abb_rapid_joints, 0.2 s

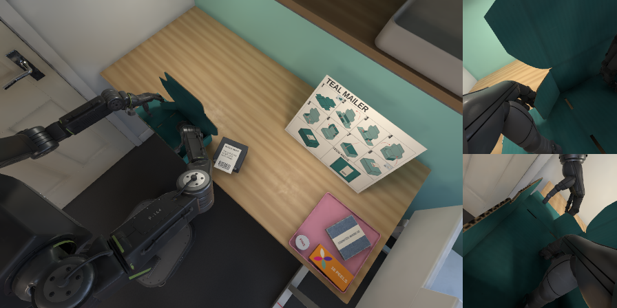R joints 67 16 -109 61 100 -20 -36, 558 -2 813, 11 -1 -99, 34 94 3, 80, tips 12 -8 104, 18 83 106, 4 84 105, -10 86 102, -23 85 87. L joints 22 26 -27 79 40 -42 12, 588 180 843, 9 -30 -95, -98 13 -14, 71, tips 13 2 105, 18 -82 105, 3 -81 105, -10 -81 102, -23 -79 90. Torso joints 812. Base. Camera 301 -403 1736, 29 18 -94, 53 -85 1
T_ROB_R: MoveAbsJ [66.9,16.3,-108.8,61.5,99.8,-20.5,-36.2], vmax, fine, tool0;
T_ROB_R: g_MoveTo 79.6;
T_ROB_R: Set_thumb [12.5,-8.3,103.9];
T_ROB_R: Set_index [17.8,83.5,106.0];
T_ROB_R: Set_middle [3.7,84.5,104.7];
T_ROB_R: Set_ring [-10.5,85.7,102.3];
T_ROB_R: Set_little [-23.2,84.9,87.4];
T_ROB_L: MoveAbsJ [21.8,26.3,-27.0,79.4,39.8,-42.4,11.9], vmax, fine, tool0;
T_ROB_L: g_MoveTo 71.0;
T_ROB_L: Set_thumb [12.6,2.1,104.6];
T_ROB_L: Set_index [17.6,-81.9,105.0];
T_ROB_L: Set_middle [3.1,-81.1,105.4];
T_ROB_L: Set_ring [-10.4,-81.3,102.3];
T_ROB_L: Set_little [-22.7,-79.3,90.0];
Set_torso [812.3];
Set_base [0.0,0.0,0.0];

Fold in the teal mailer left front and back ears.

T_ROB_R: MoveAbsJ [65.2,16.0,-107.4,59.6,101.2,-20.9,-39.5], vmax, fine, tool0;
T_ROB_R: g_MoveTo 64.6;
T_ROB_R: Set_thumb [12.5,3.7,106.9];
T_ROB_R: Set_index [17.8,81.5,107.0];
T_ROB_R: Set_middle [3.7,81.5,105.7];
T_ROB_R: Set_ring [-10.4,85.9,102.3];
T_ROB_R: Set_little [-23.2,85.1,87.5];
T_ROB_L: MoveAbsJ [17.6,23.2,-27.8,88.4,23.3,-48.1,21.1], vmax, fine, tool0;
T_ROB_L: g_MoveTo 70.9;
T_ROB_L: Set_thumb [12.6,2.1,104.9];
T_ROB_L: Set_index [17.8,-80.8,104.7];
T_ROB_L: Set_middle [3.4,-80.5,105.4];
T_ROB_L: Set_ring [-10.5,-81.7,102.1];
T_ROB_L: Set_little [-23.7,-81.6,88.7];
Set_torso [811.4];
Set_base [0.0,-0.1,0.0];
